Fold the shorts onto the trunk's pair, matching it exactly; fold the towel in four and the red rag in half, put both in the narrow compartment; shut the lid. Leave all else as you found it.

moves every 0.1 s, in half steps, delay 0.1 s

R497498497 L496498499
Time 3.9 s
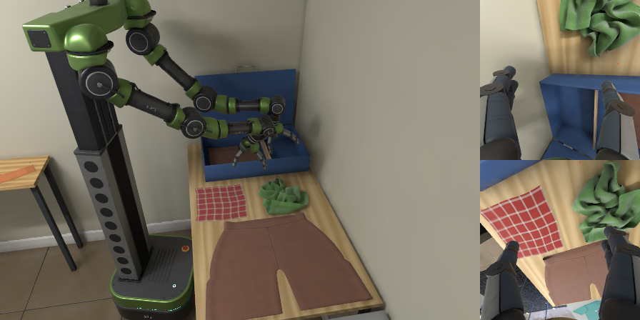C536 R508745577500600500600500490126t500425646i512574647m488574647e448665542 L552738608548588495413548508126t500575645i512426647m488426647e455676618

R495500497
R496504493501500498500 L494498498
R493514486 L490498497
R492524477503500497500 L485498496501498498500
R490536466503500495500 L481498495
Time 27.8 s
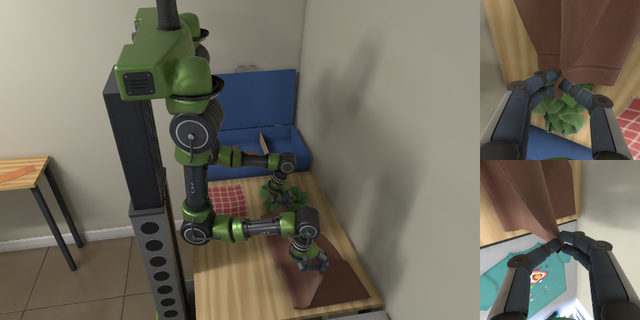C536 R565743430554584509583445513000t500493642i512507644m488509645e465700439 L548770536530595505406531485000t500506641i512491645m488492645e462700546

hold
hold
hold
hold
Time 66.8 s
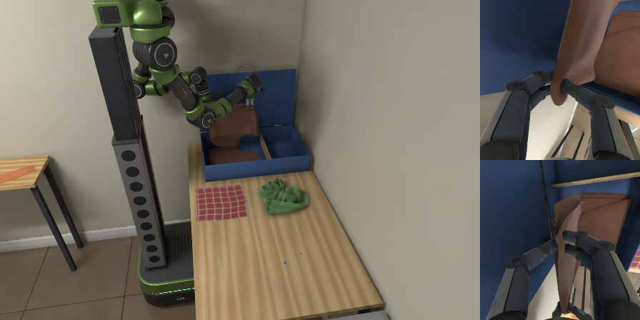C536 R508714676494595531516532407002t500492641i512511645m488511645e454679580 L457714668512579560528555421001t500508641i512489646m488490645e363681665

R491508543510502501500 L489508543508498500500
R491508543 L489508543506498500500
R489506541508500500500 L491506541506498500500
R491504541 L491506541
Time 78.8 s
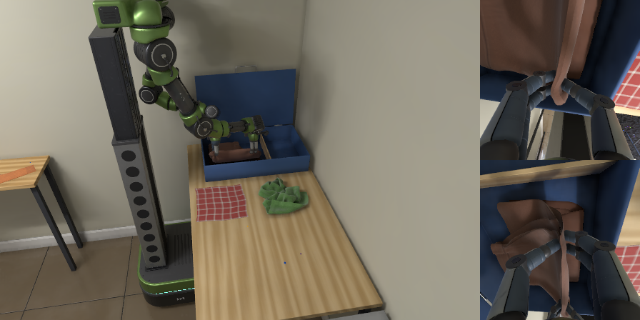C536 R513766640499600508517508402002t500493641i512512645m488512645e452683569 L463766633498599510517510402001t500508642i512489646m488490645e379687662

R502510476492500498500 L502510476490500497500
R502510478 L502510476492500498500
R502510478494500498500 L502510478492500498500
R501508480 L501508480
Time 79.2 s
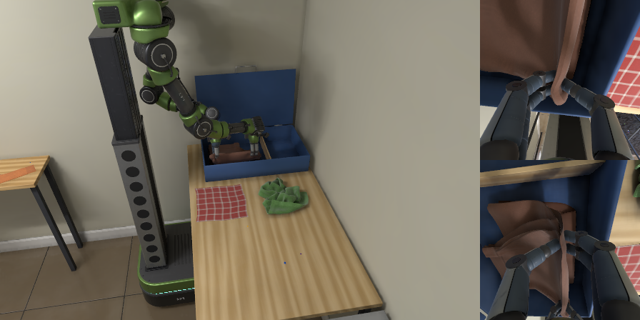C536 R514768637500600504517504401002t500493641i512512645m488512645e452683569 L464768630499600505517505402001t500508642i512489646m488490645e380687662

R501508482494500498500 L501506482494500498500
R502506484 L500506484494500498500
R501504488 L499504487
R501502490498500499500 L500504492496500499500
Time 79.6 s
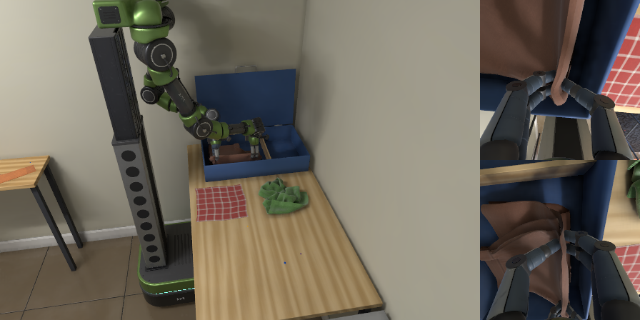C536 R514769634500600501517501401002t500493641i512512645m488512645e452684568 L464769627500600502517502401001t500508642i512489646m488490645e381687662

L500502494
hold
hold
R499498498
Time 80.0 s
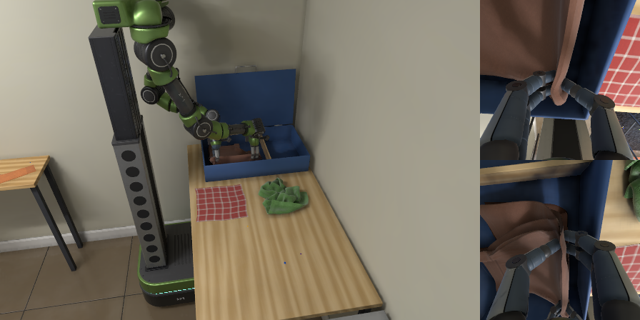C536 R515770633500600500517500401002t500493641i512512645m488512645e452684568 L464770626500600500517500401001t500508642i512489646m488490645e381687662

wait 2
R499500498 L499500498
R498504499498500499500 L499502498
R498508499 L499508498498500499500
R498512499 L498512499496500499500
R498516499496500499500 L498518501
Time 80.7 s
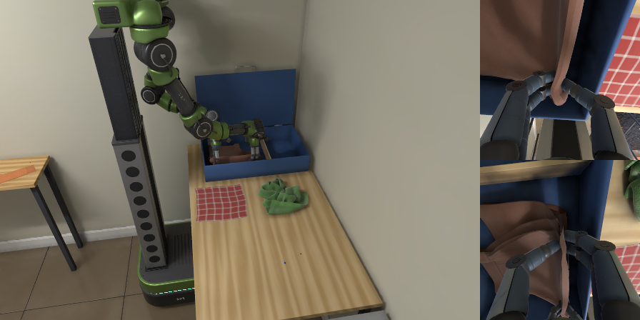C536 R515771633500600500517500401002t500493641i512512645m488512645e452683568 L464771625500600500517500401001t500508642i512489646m488490645e381687662

R500520500 L498522501496500499500
R500524500494500498500 L498526499494500498500
R498526499494500498500 L498528499494500498500
R498530501494500498500 L498528501494500498500
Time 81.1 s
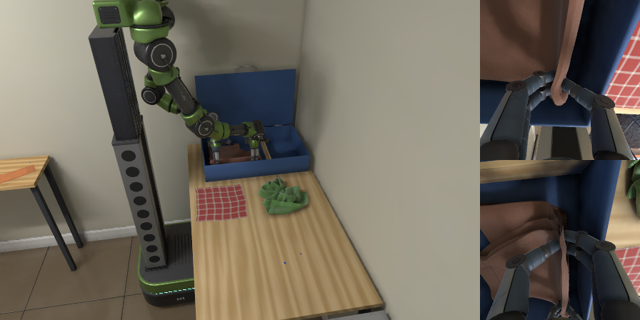C536 R515774633501600497517497401002t500493641i512512645m488512645e453682570 L464774626501600497517497401001t500508642i512489646m488490645e382688661

R498530501494500498500 L498530501494500500500
R499530502494500498500 L498530501494500498500
R498530501494500498500 L498530499494500498500
R498528499494500498500 L498528499494500498500
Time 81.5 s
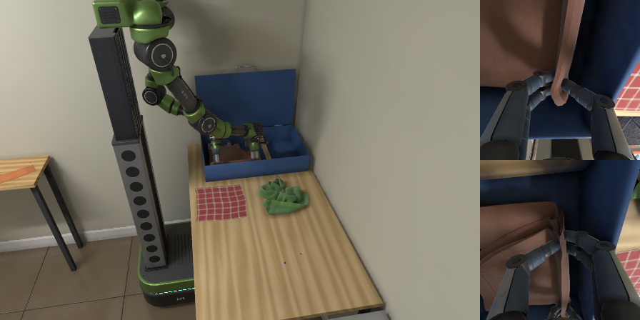C536 R515779633501600494517494402002t500493641i512512645m488512645e456681573 L464779626501600494517494402001t500508642i512489646m488490645e383688660

R498526499 L498526499494500498500
R498522499496500499500 L498524499
R498518499496500499500 L496520501496500499500
R498516499 L496518501
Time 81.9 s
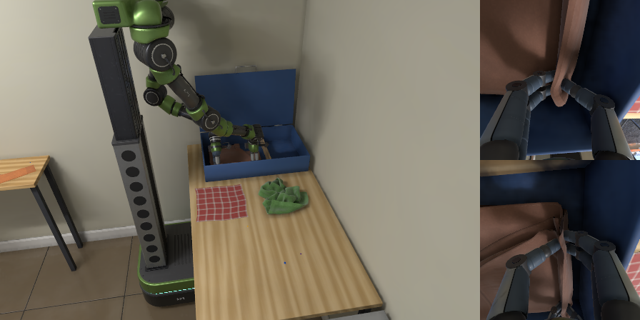C536 R515783633502600491517491402002t500493641i512512645m488512646e460678576 L464783626502600491517491402001t500508642i512489645m488490645e385688659

hold
R498510499 L496512501
L496508501499500502500
L498504501
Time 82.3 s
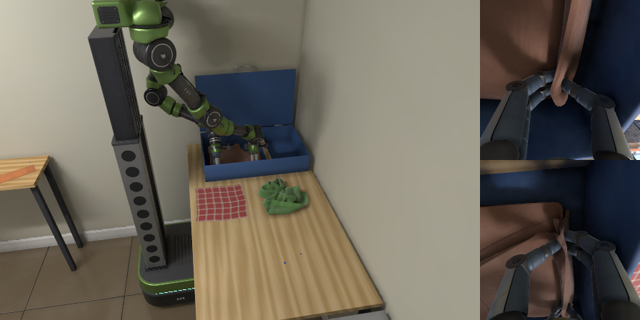C536 R515784633502600490517490402002t500494640i512512645m488513646e462676578 L464785626502599490516490402001t500508642i512490645m488490645e386689659

hold
R499504498
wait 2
R499504498 L496500501
R499502498t500513494i500484493m500484493 Lt500485493i500515493m500515493
R498500499t500508497i500489495m500488495 L496496501t500490496i500510496m500510496
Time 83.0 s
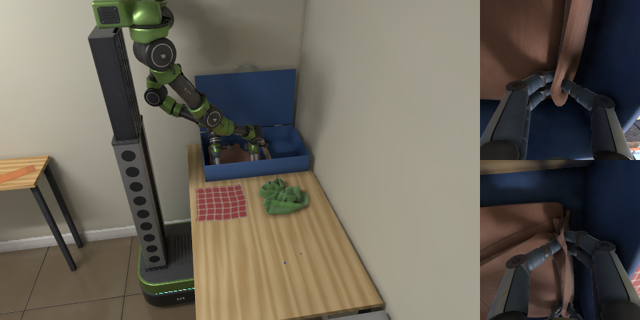C536 R515784633502600490517490402002t500494640i512512645m488513646e462676578 L464785626502599490517490402001t500508642i512490645m488490645e386689659

R498498499t500495502i500499499m500498499 L495496503t500502501i500500499m500500499
R498496501t500487505i500507501m500505501 L495494503t500511503i500492501m500492501
R498496501t500486505i500507501m500506501 L495494503t500511503m500492501
R497494503t500485504i500510501m500509501 L497492503t500514503i500489501m500489501
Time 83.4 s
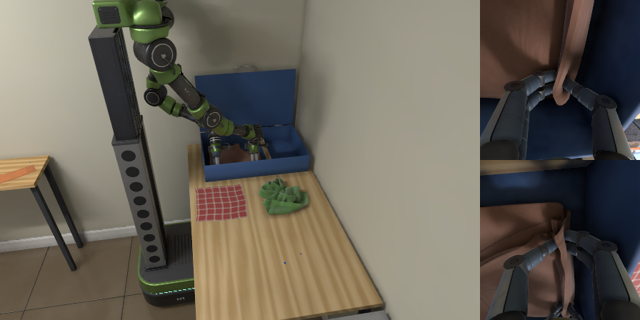C536 R515784634502600490517490402016t500484644i512517646m488517646e461677578 L464784626502599490516490402015t500517644i512485646m488485646e385689659

R495492503t500488502i500505501m500507500 L497492503t500510502i500492501m500493501
R497490503t500488501i500505500m500506500 L497492503t500510501i500490501m500494500
R498490501t500491500m500503500 L497490503t500503500i500494500m500496500
R498488501 L498488501t500499499i500498500
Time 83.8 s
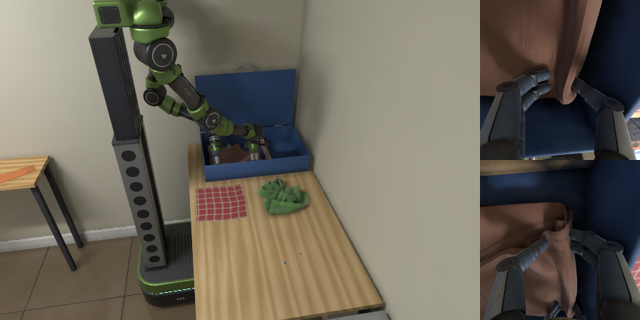C536 R515783634502600490517490402034t500472646i512523647m488524647e460677578 L464783627502599490516490402034t500528646i512476647m488478646e385688659

R498482499i500502500 L500484500m500498500
R498476499502500501500t500500499i500499500m500499500 L501478498502500501500
R499470498t500507498i500496499m500496499 L501470498m500499500
R497466495504500501500t500511497i500493498m500493498 L499464498504500499500
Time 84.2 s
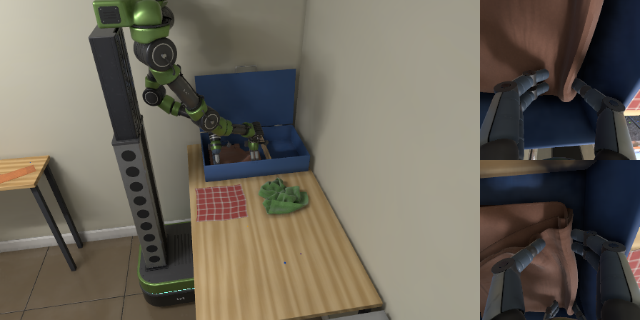C536 R515780634502600491517490402038t500469645i512524646m488524647e459678576 L464780627501599490517490402034t500526645i512475646m488475646e383688659

R499462496504500501500t500513497i500492498m500491498 L499460498504500499500t500501500i500499500m500499500
R499458496504500501500t500499501i500505501m500504501 L499460496506500502500
R499458498504500501500m500507501 L497458495506500502500m500499500
R499456498504500501500 L499458496506500502500i500499500
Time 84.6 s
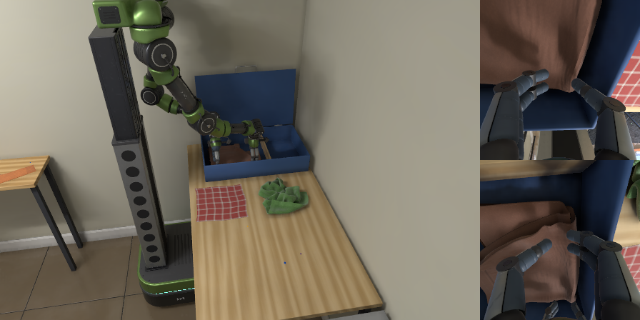C536 R515774634501600493517493402026t500477644i512521646m488520646e455681573 L464774627501600493517492402035t500527645i512475646m488475647e381688660

R499458496504500501500t500496501i500505501m500505501 L499458498t500501500i500498500m500498500
R499458496504500501500m500503500 L499458496504500501500m500499500
R500458494504500501500t500498500m500503500 L499458496504500501500t500502500i500498500m500498500
R498456493504500501500 L500456494
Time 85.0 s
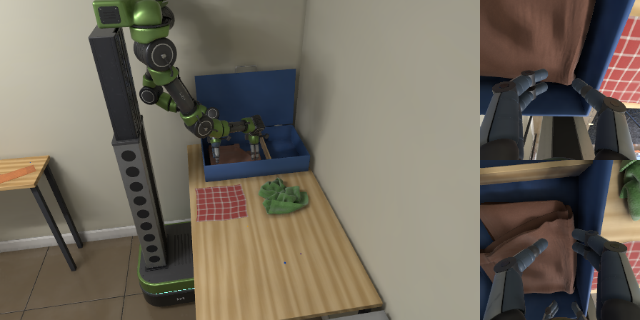C536 R515768634501600495517495402038t500472645i512527647m488527647e452683570 L464768627501600495517495402037t500528645i512473647m488473647e379687661

R500452492t500498500i500502500m500502500 L500454492504500501500t500502500i500498500m500498500
R498452491504500501500 L500452492
R501450490504500501500t500498500i500503500m500502500 L501450490504500501500t500502500i500498500m500498500
R501448490 L499450489
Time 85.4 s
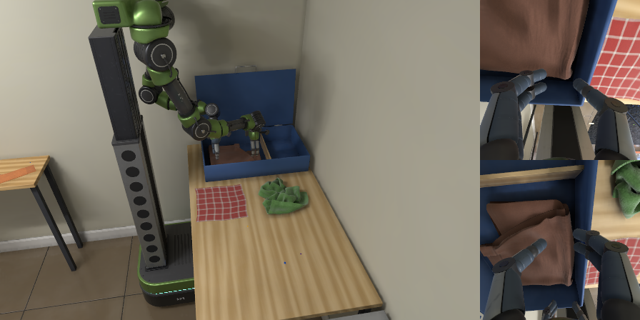C536 R515761633501600497517497401041t500470645i512528647m488529647e450684568 L464761626500600497517497401041t500530645i512471647m488471647e379687662

R501450490504500501500t500498500i500502500m500502500 L499450489504500501500t500502500i500498500m500498500
R499452489 L499452489
R501456490t500498500i500502500m500502500 L501456490504500499500t500502500i500498500m500498500
R500462492502500501500 L501462490
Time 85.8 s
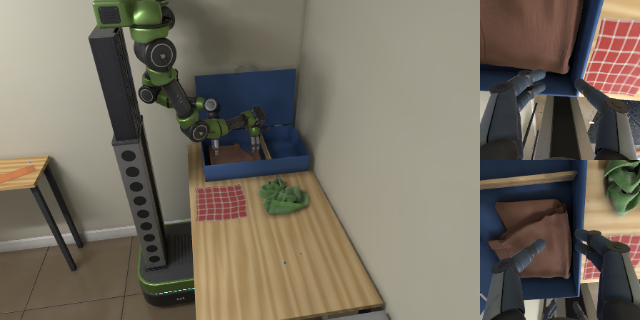C536 R515753631500600499517499401045t500468645i512531647m488531647e448685566 L464753624500600499517499401045t500532645i512469647m488470647e378687663

R500468492t500498500i500502500m500502500 L500468492t500502500i500498500m500498500
R498476493502500501500 L500476494502500501500
R499482496 L499482496
R499488496 Lm500499500
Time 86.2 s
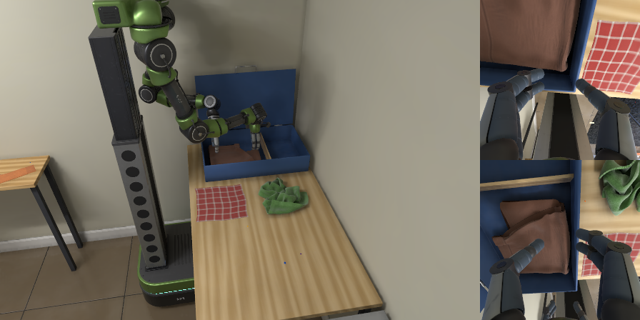C536 R515748630500600500517500401049t500467645i512532647m488532647e447686564 L465748623500600500517500401048t500533645i512468647m488468647e378687664

R499494498 L499494498
hold
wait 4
R498500499
hold
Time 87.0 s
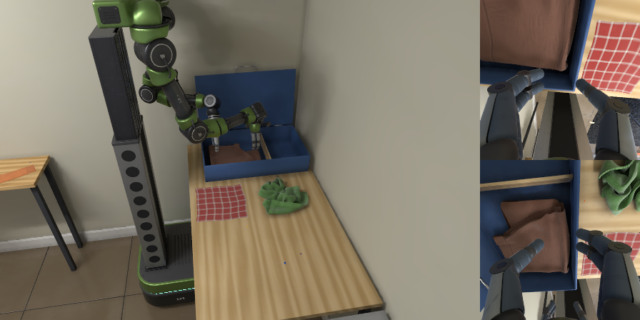C536 R515747630500600500517500401049t500466645i512532647m488533647e447686564 L465747623500600500517500401049t500534645i512467647m488467647e379687664

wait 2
R498504499 L498504499
R498516499e500518500 L498518499e500518500
R498534499e500536500 L498536499e500536500
R498548499e498552499 L498550499e500552500
R498552499e498558499 L499552498e500558500
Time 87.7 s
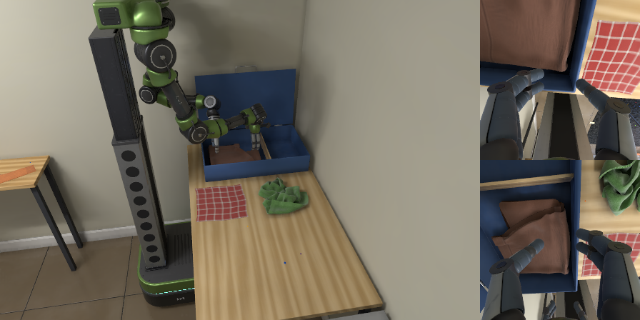C536 R515750630500600500517500401049t500466645i512532647m488533647e447688564 L465750623500600500517500401049t500534645i512467647m488467647e379688664

R498542499e498548499 L499542498e500548500
hold
hold
hold
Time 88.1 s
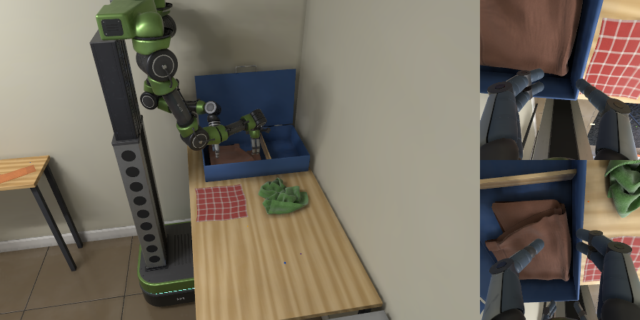C536 R515757630500600500517500401049t500466645i512532647m488533646e447696564 L465757623500600500517500401049t500534645i512467647m488467647e379697664

hold
R497504503 L497504503
R494506509 L497506510
R489512518 L494512521
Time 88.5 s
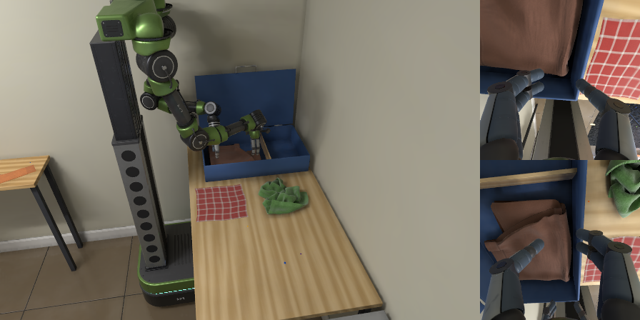C536 R515758631500600500517500401049t500466645i512532647m488533647e447696564 L465757623500600500517500401049t500534645i512467647m488467647e379697664

R485516527 L494516531
R480522536 L491522541502500501500
R476526543499500498500 L491526549
R475530549 L490532555
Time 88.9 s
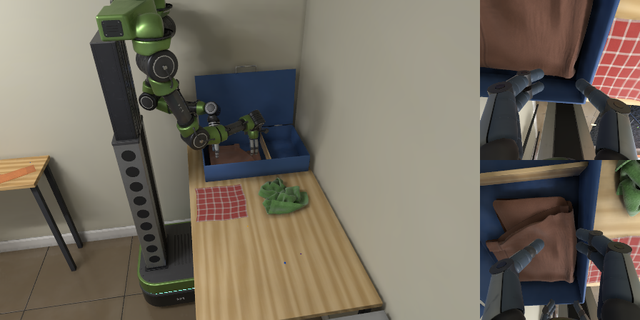C536 R513760635500600500517500401049t500466645i512533647m488533646e447695566 L464760628500600500517500401049t500534645i512467647m488467647e377696662

R472534553498500499500 L489534559502500501500
R471536554 L488538561
R472538553498500499500 L488538561504500501500
R474536551 L489538557
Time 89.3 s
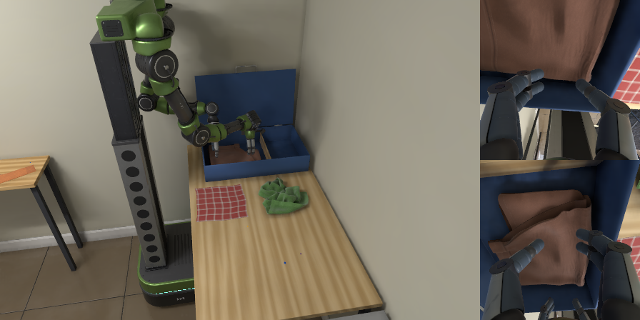C536 R509766643500600498517498401049t500466645i512533647m488533646e448694570 L462766638500600501517501401049t500534645i512467647m488467647e375696658

R476536545 L491538551
R480534538 L493536544502500499500
R484532529 L493534533
R488530522 L494530523
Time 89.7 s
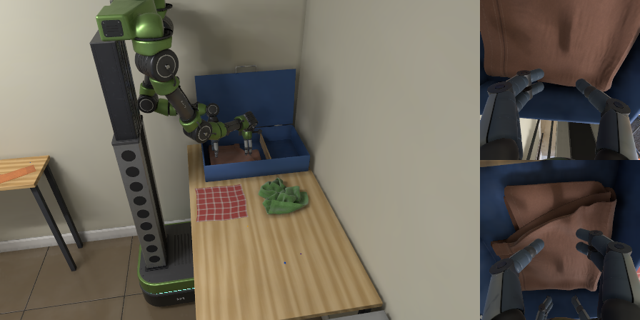C536 R505772651500600498517498401049t500466645i512533647m488533646e450692576 L461772647500600502517502401049t500534645i512467647m488467647e375696653

R492530514 L495530517
R495530511 L496530514
R496532509 L497532512
R496532509 L496532509
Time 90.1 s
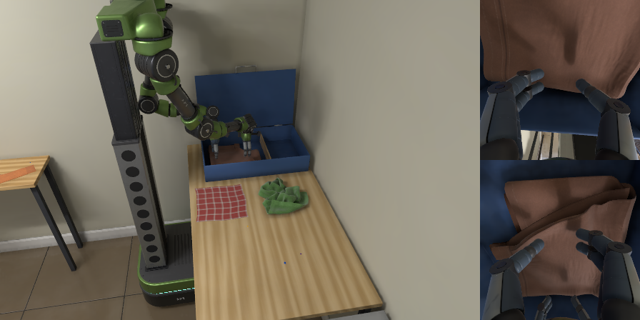C536 R504777653500600498517498401049t500466645i512533647m488533646e451691578 L461777649500600502517502401049t500534645i512467647m488467647e376696652

R496532509 L496532507
R494530507 L496530507
R495528505 L498528506
R497524503 L498526506
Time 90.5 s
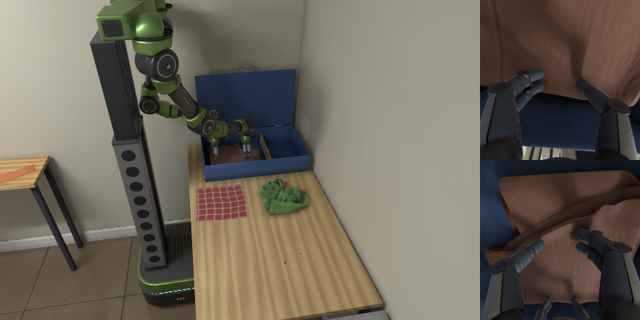C536 R504782655500600498517498401049t500466645i512533647m488533646e454689581 L460782651500600502517502401049t500534645i512467647m488467647e377696652

R498522501 L499522504
R498516501 L498516501
R498512501 L498512501
hold
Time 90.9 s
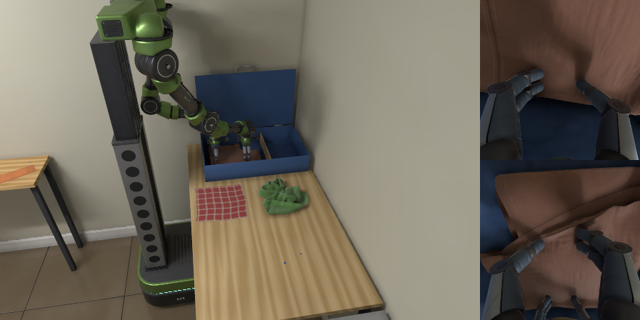C536 R504785656500600498517498401049t500467645i512533647m488533646e456687584 L460785651500600502517502401049t500534645i512468647m488467647e379697651

Rt500498500
Rt500498501i500499499 Li500499500
Rt500497501 Lt500500501
hold
Ri500499500
Rt500496501
Li500498500m500499500
